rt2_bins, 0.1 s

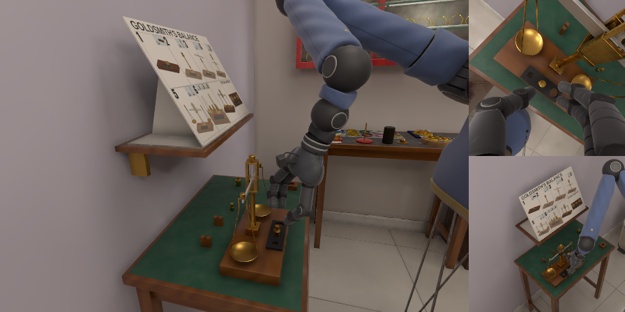R 596 25 111, 34 -5 -94, 44 -87 21, 39, tips 0 -32 177, 15 30 178, -15 30 178. Base. Camera 616 605 462, 17 -93 -33, -99 -16 -4

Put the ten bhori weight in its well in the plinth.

0 126 119 131 134 133 117 189 128 128 128 128 128 128 128 128 128 128 128 128
